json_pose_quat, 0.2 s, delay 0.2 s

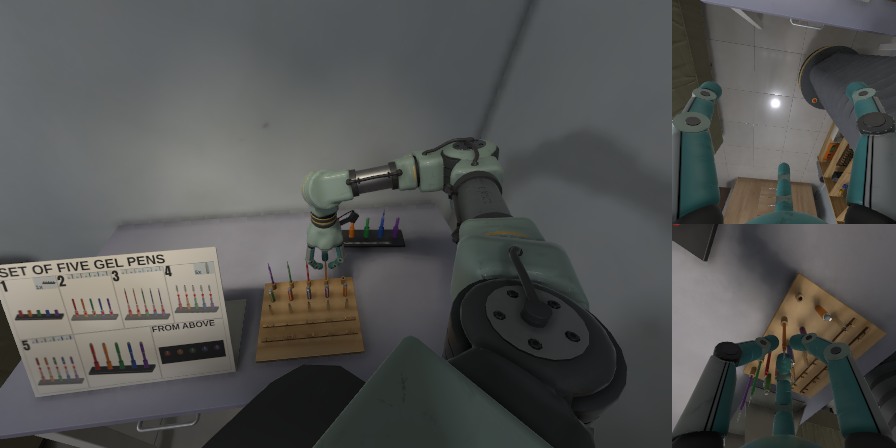R 429 -364 114, 0 0 -100, -77 64 0, 16, tips 0 -16 146, 14 8 147, -14 8 147. L 359 268 369, 0 1 -100, 0 -100 -1, 142, tips 0 82 147, 71 -41 147, -71 -41 147. Base. Head -45 42. Camera 85 -60 668, 52 -52 -67, -71 -71 0
{"right": {"position": [0.429, -0.364, 0.114], "rotation": [0.001, -0.427, 0.904, -0.001], "gripper": 0.016, "thumb": [0.000, -0.016, 0.146], "index": [0.014, 0.008, 0.147], "middle": [-0.014, 0.008, 0.147]}, "left": {"position": [0.359, 0.268, 0.369], "rotation": [0.003, -1.000, 0.002, -0.001], "gripper": 0.142, "thumb": [0.000, 0.082, 0.147], "index": [0.071, -0.041, 0.147], "middle": [-0.071, -0.041, 0.147]}, "base": [0.000, 0.000, 0.000], "head": [-0.783, 0.734]}

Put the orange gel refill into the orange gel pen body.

{"right": {"position": [0.429, -0.364, 0.107], "rotation": [0.002, -0.427, 0.904, -0.002], "middle": [-0.015, 0.008, 0.147]}, "left": {"position": [0.359, 0.268, 0.370]}}
